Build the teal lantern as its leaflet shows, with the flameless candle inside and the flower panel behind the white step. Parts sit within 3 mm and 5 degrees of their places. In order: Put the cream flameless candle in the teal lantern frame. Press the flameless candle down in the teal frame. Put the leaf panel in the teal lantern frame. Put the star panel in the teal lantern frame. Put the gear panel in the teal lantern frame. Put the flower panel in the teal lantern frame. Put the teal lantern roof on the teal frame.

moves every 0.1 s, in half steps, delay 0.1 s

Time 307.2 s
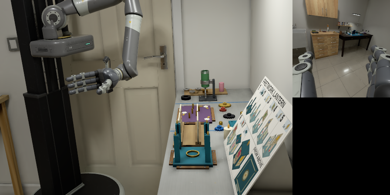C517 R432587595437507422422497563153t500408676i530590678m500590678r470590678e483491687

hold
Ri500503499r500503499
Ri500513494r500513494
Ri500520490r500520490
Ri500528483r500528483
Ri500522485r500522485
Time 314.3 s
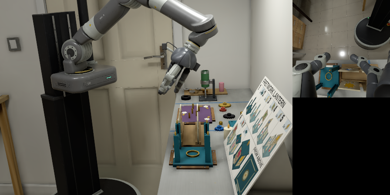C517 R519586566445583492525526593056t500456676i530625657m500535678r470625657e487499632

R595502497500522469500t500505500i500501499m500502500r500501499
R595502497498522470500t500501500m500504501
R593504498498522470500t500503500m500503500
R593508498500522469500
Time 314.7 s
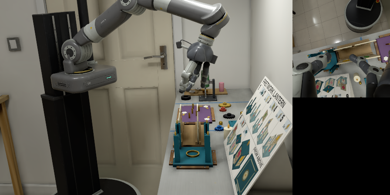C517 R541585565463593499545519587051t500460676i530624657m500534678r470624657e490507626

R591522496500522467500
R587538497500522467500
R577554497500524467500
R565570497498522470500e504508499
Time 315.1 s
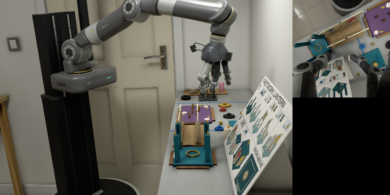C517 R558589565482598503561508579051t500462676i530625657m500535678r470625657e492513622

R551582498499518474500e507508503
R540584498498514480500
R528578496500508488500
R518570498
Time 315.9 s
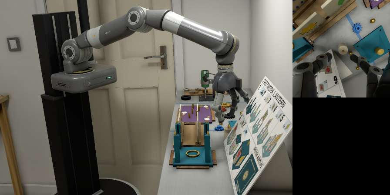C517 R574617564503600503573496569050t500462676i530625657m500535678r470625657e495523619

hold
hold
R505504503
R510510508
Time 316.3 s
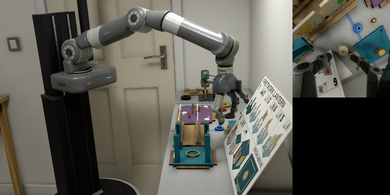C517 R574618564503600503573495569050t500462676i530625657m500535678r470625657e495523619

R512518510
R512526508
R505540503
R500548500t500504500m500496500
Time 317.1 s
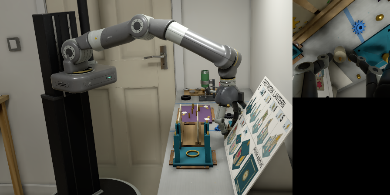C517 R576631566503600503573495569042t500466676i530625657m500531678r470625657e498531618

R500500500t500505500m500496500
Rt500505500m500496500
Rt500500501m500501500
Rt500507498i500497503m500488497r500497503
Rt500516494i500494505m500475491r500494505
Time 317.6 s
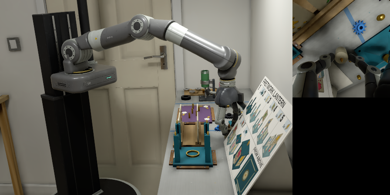C517 R576631566503600503573495569035t500470676i530625657m500529678r470625657e498531618

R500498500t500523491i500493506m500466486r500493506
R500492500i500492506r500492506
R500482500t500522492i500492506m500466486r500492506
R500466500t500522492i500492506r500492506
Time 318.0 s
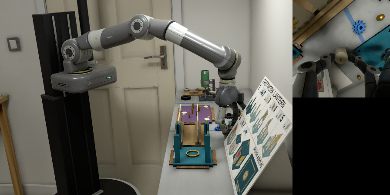C517 R576630566503600503572495569031t500472675i530618663m500526677r470618663e498531618

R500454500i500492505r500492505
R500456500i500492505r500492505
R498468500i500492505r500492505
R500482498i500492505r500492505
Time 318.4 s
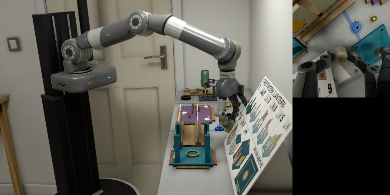C517 R576622566504600503572495569031t500472675i530608669m500526677r470608669e497526619

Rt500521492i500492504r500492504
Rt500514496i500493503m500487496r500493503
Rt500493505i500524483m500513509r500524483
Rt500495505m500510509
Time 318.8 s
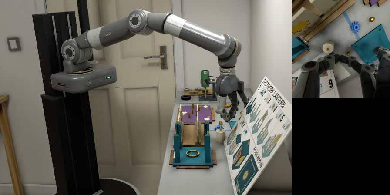C517 R576619565503600503572495569000t500486671i530598675m500504670r470598675e496526619

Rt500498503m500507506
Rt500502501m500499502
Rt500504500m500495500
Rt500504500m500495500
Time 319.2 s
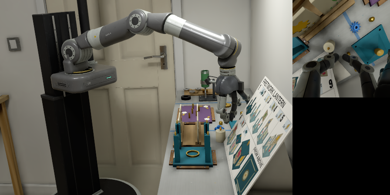C517 R576619565503600503572495569005t500483676i530624657m500511678r470624657e496526619

Rt500499500m500503500
R489498494t500490500m500514500
R475496487t500481500m500522500
R466494482t500476500m500526500
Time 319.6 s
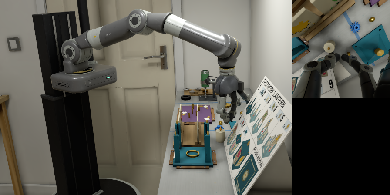C517 R575619565503600503573495569007t500483676i530624657m500513678r470624657e496525619

R464494483
R471500485
R477504488t500495500
R487504495m500501500
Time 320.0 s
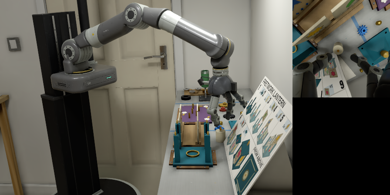C517 R568619561504600503572495569053t500461676i530624657m500538678r470624657e493519618

R496500499
hold
hold
R500514500498498500500
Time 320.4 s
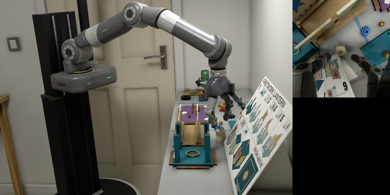C517 R566619561503600503572495569056t500460676i530624657m500539678r470624657e492518618

R502528500
R502544500
R500550500t500504500m500496500
R498542500500500500500t500505500m500495500
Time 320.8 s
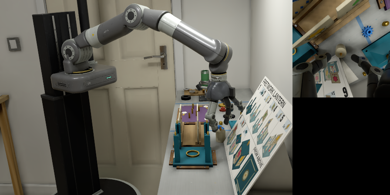C517 R567625561503600503572496569056t500460676i530624657m500539678r470624657e493521617

R498526500m500495500
R500514498t500505500m500495500
Rt500505500m500495500
Rt500505500m500495500
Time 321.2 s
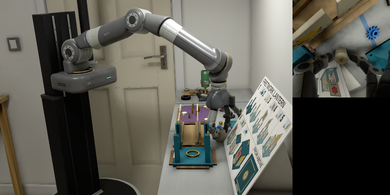C517 R567632560503600503572496569044t500465676i530624657m500532678r470624657e494524616

Rt500505500m500495500
Rt500505500m500495500
Rt500505500m500495500
Rt500504499i500499501m500493498r500499501
R500498502t500512496i500495505m500480493r500495505
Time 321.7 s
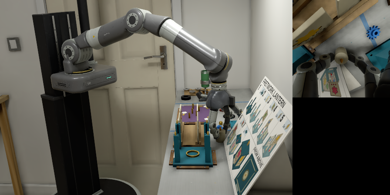C517 R567632560503600503572496569035t500470676i530624657m500528679r470624657e494524616

R500492500t500520492i500493506m500468486r500493506
R500482500t500522491i500493506m500466485r500493506
R500464500t500523492i500492506m500466485r500492506
R500452500t500522492i500492506r500492506
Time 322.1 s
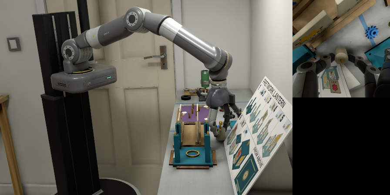C517 R567628561503600502572496569031t500472675i530617664m500526677r470617664e493522617

R500456500i500492506r500492506
R500468500i500492505m500465485r500492505
R500484500i500492505r500492505
hold
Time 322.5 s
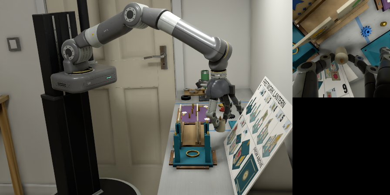C517 R567621561503600502572496569031t500472675i530608670m500526678r470608670e492518617

Ri500493504r500493504
hold
R500498500
R498482498500504500500
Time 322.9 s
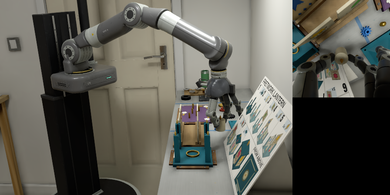C517 R567620561503600503572496569031t500472675i530601674m500526678r470601674e492518617

R495462497500510500500i500498501r500498501
R492446491500518500500
R485440487500526500500
R477440476502532500500
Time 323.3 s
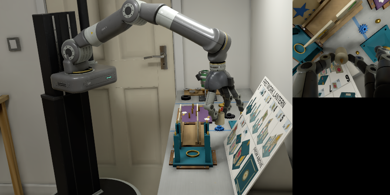C517 R565611559503600502579496562031t500472675i530599675m500526678r470599675e491515618

R467444468502534502500e484478501
R459450457500534502500e485480499
R454460454500534500500
R451468451500534500500
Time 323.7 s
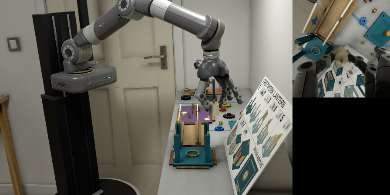C517 R558600551504600501592496539031t500472675i530599675m500526678r470599675e487509618

R449476447500534502500
R449480447500534502500
R447486447500534500500
R447500447500534500500
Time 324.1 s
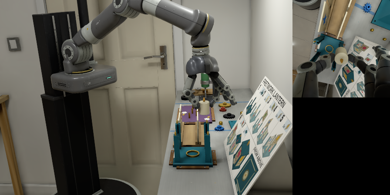C517 R545594538504600500599496510031t500472675i530599675m500526678r470599675e482505614

R451516449500532500500
R459536457500528500500
R469548469500524500500
R482552481498514500500
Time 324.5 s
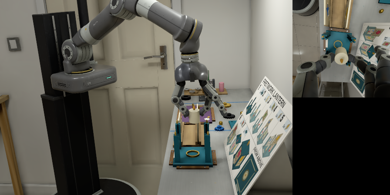C517 R536600530504600500599496489031t500472675i530599675m500526678r470599675e480507610

R490550492
R495540497
R498528498500500500500e508512500
R500516500
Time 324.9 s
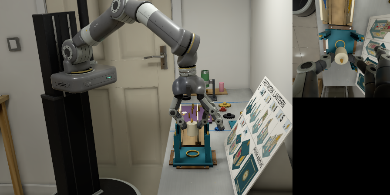C517 R534609528504600499599496485031t500472675i530599675m500526678r470599675e481510608

hold
hold
hold
hold
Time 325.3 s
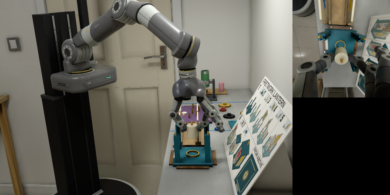C517 R534611528504600499599496485031t500472675i530599675m500526678r470599675e482511608

R500514500
R498532500
R498550500
R498556498
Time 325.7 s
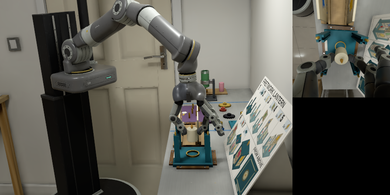C517 R534616528504600499599496485031t500472675i530599675m500526678r470599675e482513607

R498550500
R500538500500502498500
R500528500
R500518500
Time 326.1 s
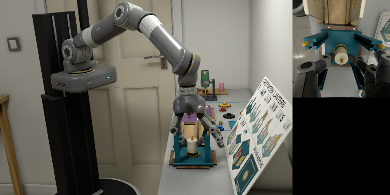C517 R534626528504600499599496485031t500472675i530599675m500526678r470599675e484517605

R500512500
R500510500
hold
hold
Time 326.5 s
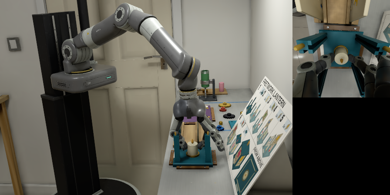C517 R534629528504600499599496485031t500472675i530599675m500526677r470599675e484519605

R498502500t500516495i500499500m500473490r500499500
Rt500506499m500491498
Rt500499500i500501500m500501500r500501500
R500502500t500498500i500501500m500502500r500501500
Rt500497500m500502500
Rt500496500m500503500
